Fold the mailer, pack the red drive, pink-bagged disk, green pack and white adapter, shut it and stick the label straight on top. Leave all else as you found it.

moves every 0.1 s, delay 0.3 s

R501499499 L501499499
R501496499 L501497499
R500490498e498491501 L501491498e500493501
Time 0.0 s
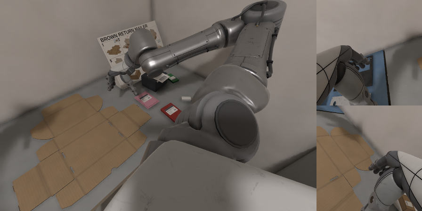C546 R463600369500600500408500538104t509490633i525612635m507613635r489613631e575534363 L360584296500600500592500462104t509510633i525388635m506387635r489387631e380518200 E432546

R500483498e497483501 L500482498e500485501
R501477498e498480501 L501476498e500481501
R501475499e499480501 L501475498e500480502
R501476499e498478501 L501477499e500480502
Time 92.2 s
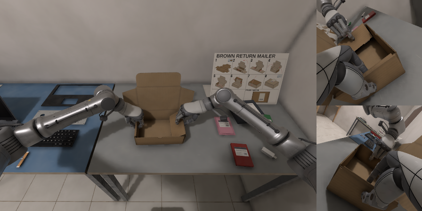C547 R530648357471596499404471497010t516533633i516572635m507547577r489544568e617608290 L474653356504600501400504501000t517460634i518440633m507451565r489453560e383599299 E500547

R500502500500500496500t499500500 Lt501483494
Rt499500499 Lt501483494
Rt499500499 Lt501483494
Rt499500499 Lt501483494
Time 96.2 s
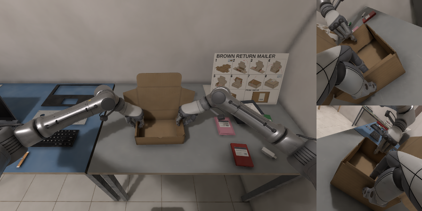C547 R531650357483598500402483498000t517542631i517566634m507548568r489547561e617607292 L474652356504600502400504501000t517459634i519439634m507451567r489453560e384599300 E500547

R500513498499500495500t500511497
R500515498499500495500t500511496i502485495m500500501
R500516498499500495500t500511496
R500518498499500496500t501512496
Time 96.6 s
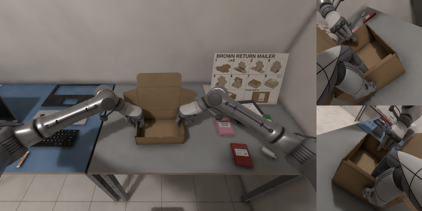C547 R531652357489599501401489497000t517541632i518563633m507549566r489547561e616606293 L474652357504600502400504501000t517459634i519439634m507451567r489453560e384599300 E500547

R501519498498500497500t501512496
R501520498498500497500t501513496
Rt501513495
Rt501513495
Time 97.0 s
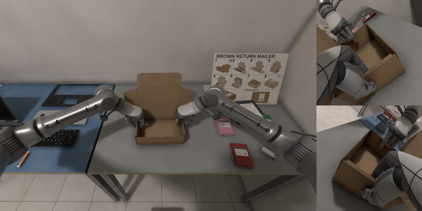C547 R531653358495600501400495497000t517540632i518560633m507549564r489547561e615606295 L474652357504600502400504501000t517459634i518439634m507451567r489453560e384599300 E500547

Rt501514495 L500500500
Rt501514496i502491497
Rt501514496
Rt501514496
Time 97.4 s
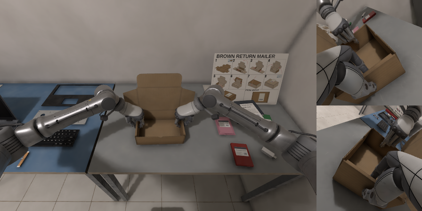C547 R531653358496600502400496497000t517539632i518559632m507549564r489547561e614606296 L474652357504600502400504501000t517459634i518439634m507451567r489453560e384599300 E500547

R503516498t501510497i501493498m500500503 Lt502487495i501513495
R503513498t500504499i500498499m500500501 L500497498499498500500t500496499i500504499
R502508498t500499500i499500500 L501495497498496500500t500501500i501500500m500500501
R502504498i500501500 Li501499500m500500499
R502499498i500501500m500500501 L500497498t500501500m500500499
R501495498t500500499i500501500 L500490498i500500499
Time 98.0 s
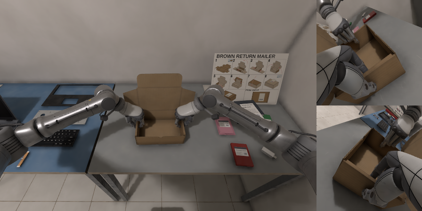C547 R531653358497600502400497497000t517538633i518560633m507549563r489547561e615606295 L474652356504600501400504499000t517460634i518438635m507451567r489453560e384599300 E500547

R500492498t500496500i500504500m500499502r500499501 L501481498t500503500i500498500
R500492498t498491501i499510501m500499506r500498504 L501468499t499509500i499493500m500501504r500501503
R500495499t499491501i499513501m500497508r500498507 L497459498500499500500t498512500i498487501m500501506r500501506
R500491499t499493501i499509502m499499511r500498507 L482463494500494499500t498510500i498490501m499499508r500501506
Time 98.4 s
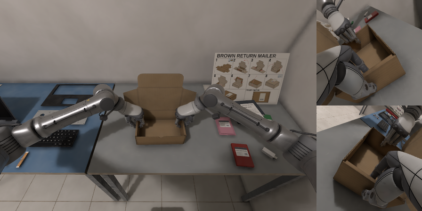C547 R531652356497600500400497497003t516537632i518562633m507549564r489547561e615604294 L474648355504600500400504498001t517461634i518436634m507451567r489453560e382597299 E500547

R500482499i499504501m499499509r500499505 L466472489500488498500t499506500m499500507r500501506
R499468499m500501507r500499503 L457478486500485498500i499500500m499500506r500502505
R502459498500501500500t500499500m500500502r500500502 L454479485500485498500i500501500m500501504
R518463495500506501500m500501502 L454480485500485497500m500501503r500501502
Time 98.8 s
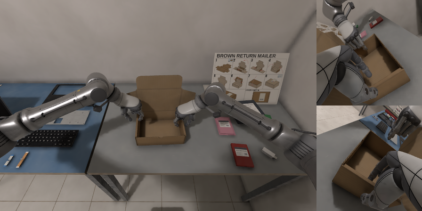C547 R531648356496600500400496497017t515527634i517575635m507547575r489544568e616603295 L469633353504600501400504491019t515473634i517424635m507452574r489455566e373589294 E500547

R536473491500511502500i500501500r500500501 L458482486500486498500m500500502
R545478489500514503500 L476488491499491499500m500500502
R547479489500516503500m500500501 L493496497
R548481490499516502500
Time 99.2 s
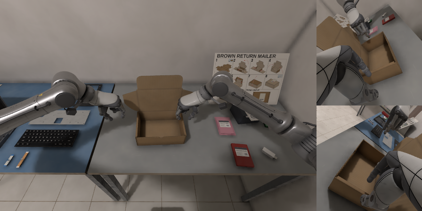C547 R537633355496600501400496504019t515526634i516575635m507547579r489544571e625596292 L450624348508600503405509469019t515474634i517424636m507453579r489456571e358579277 E500547

R544482490499514502500i500499500
R526488493500509501500
R509496497500503500500
hold
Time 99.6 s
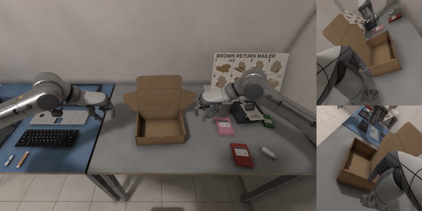C547 R556623351492600503404492527019t515526634i517576635m507547580r489543571e639588276 L445622347508600503407509464019t514474634i517424636m507453580r489456571e356578275 E500547

hold
hold
hold
R501499497 L500498497
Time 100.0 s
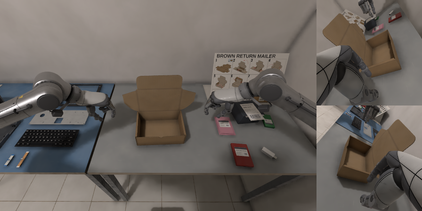C547 R561622350492600503405491531019t515526634i517576635m507547580r489543571e641587274 L445622347508600503407509464019t514474634i517424636m507453580r489456571e357578276 E500547

hold
hold
hold
hold
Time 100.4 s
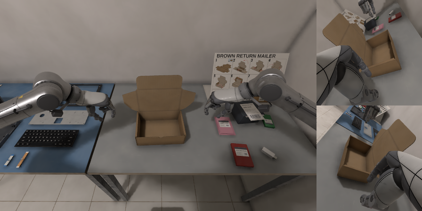C547 R561622350492600503405491531019t515526634i517576635m507547580r489543571e641587274 L445622347508600503407508464019t514474634i517424636m507453580r489456571e356578275 E500547

Rt499496501i500505501m500500504
Rt497485502i501513502m499505524
Rt496474501i503527501m497530547
Rt495471499i506527499m498550548
Rt497478498i506519499m499558529
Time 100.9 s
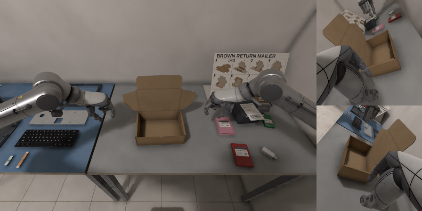C547 R561622350492600503405491531027t514521635i517581636m507547588r489543571e641587274 L445622347508600503407508464019t514474634i517424636m507453580r489456571e356578275 E500547

Rt498488498i506511498m503535508
Rm503519500
hold
R503500497
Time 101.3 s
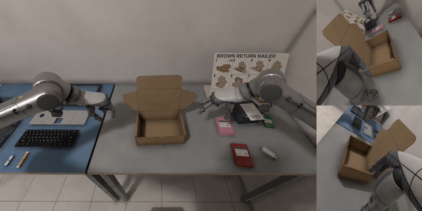C547 R561622350492600503405491531100t509492633i524610636m505606636r489543571e641587274 L445622347508600503407508464019t514474634i517424636m507453580r489456571e356578275 E500547

R516506487500497499500
R530512477500494499500
R536514473500493498500
R537515473499493498500
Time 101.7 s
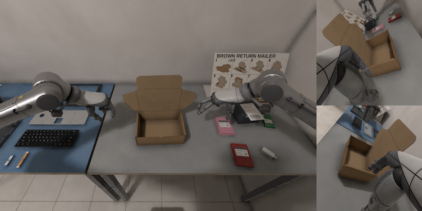C547 R564623347492600503405492530104t509490633i526612635m507612635r489543571e643586270 L445622347508600502407509464019t514474634i517424636m507453580r489456571e356578275 E500547

R536515473499493498500
R536515473499493497500
R537515473499493497500
R535516474499493498500
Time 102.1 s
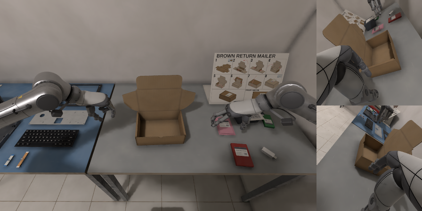C547 R580630336494600502402494519104t509490633i526612635m507612635r489543571e649580257 L445622347508600503407509464019t514474634i517424636m507453580r489456571e356578275 E500547

R524519481
R513523490499498499500
R508525494
R507525494
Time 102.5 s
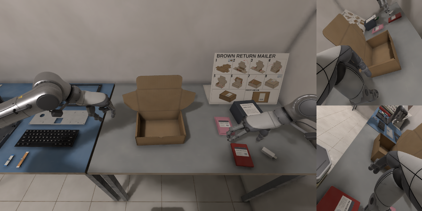C547 R593637326497600501401497511104t509490633i526612635m507612635r489543571e652575246 L445622347508600503407509464019t514474634i517424636m507453580r489456571e356578276 E500547

R507525493
R507523493
R504513496
R501504498
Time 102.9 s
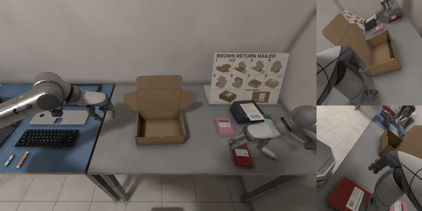C547 R597649323497600500401497510104t509490633i526612635m507612635r489543571e651580243 L445622347508600502407508464019t514474634i517424636m507453580r489456571e356578275 E500547

hold
hold
hold
hold
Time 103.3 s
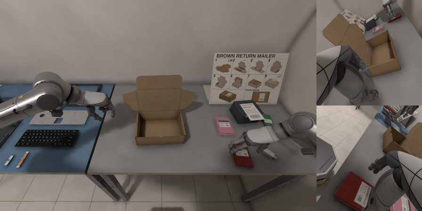C547 R598653322497600500401497510104t509490633i526612635m507612635r489543571e651582243 L445622347508600503407508464019t514474634i517424636m507453580r489456571e356578276 E500547

R499498500
hold
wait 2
R499510500t501506501i500495501m500496500
R499520501500501500500t501507501i500494501m500495500
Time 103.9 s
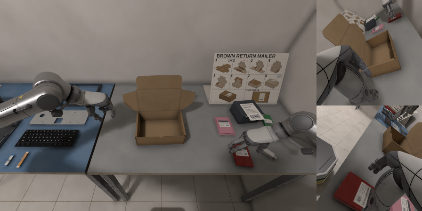C547 R598652322498600500401498510104t509490633i526612635m507612635r489543571e651582243 L445622347508600503407508464019t514474634i517424636m507453580r489456571e356578276 E500547

R500521501t501506500i500495500m500495500
R500516499t501504500i500497499m500495500
R500508499t501504500i500497500m500495500
Rt501505500i500495500m500495500
